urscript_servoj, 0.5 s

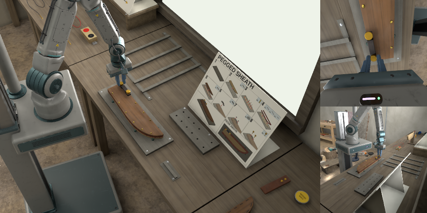R joints -36 31 -19 135 33 18 71, 390 118 867, 1 1 -100, -99 -12 -1, 18. Torso joints 553. Base. Camera 106 -1191 2190, 23 62 -75, 94 -35 -1
servoj([-0.6369, 0.5346, -0.3326, 2.3585, 0.5824, 0.3146, 1.2378])
rq_move(212)
set_torso([0.553])
set_base([0.000, 0.000, 0.0000])

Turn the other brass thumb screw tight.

servoj([-0.8676, 0.6009, -0.5977, 2.3566, 0.9204, 0.4180, 2.0478])
rq_move(255)
set_base([0.000, 0.000, 0.0001])
